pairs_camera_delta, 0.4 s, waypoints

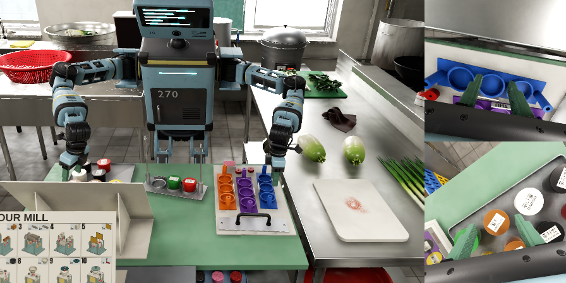R -542 128 1402, -31 79 53, 31 -44 84, 69. L 250 153 1461, -3 88 48, -3 48 -88, 46. Base. Camera 1733, 3 -88 -47

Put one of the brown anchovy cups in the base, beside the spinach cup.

R: position x=+0 y=+8 z=+4 | L: position x=+0 y=+0 z=+0 | base forward=+0 left=+0 turn_left=+0.0
